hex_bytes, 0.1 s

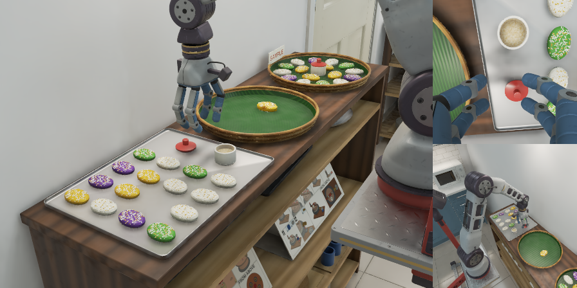R -49 464 1011, 2 100 -1, -62 0 -78, 45, tips 18 -30 147, 18 30 147, -18 30 147, -18 -30 147. Camera 544, -1 46 89, 100 3 0

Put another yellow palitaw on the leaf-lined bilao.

8149317FD7FC843817A44800800800800800800800800800800800800
